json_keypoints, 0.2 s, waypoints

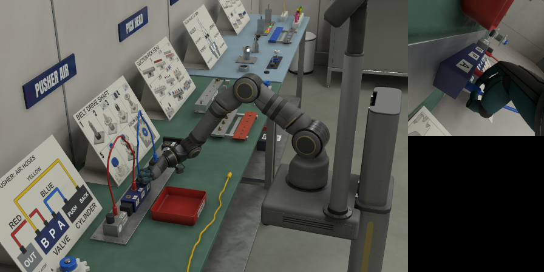R 626 151 71, 93 23 -29, -23 97 1, 2, tips 13 29 89, 15 48 91, 5 38 52. Camera -167 1662 1058, 30 -84 -44, -94 -33 -2
{"arm": {"points": [514.5, 123.8, 105.6, 628.7, 140.4, 70.8, 623.6, 161.4, 70.9], "thumb": [13.3, 29.0, 89.4], "index": [15.3, 48.4, 91.4], "middle": [5.4, 37.9, 52.4]}}

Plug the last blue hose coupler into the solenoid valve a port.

{"arm": {"points": [515.1, 123.7, 108.2, 629.1, 141.0, 73.5, 624.4, 160.5, 73.5], "thumb": [18.2, 49.0, 76.6], "index": [20.5, 27.6, 75.4], "middle": [5.4, 37.9, 52.3]}}
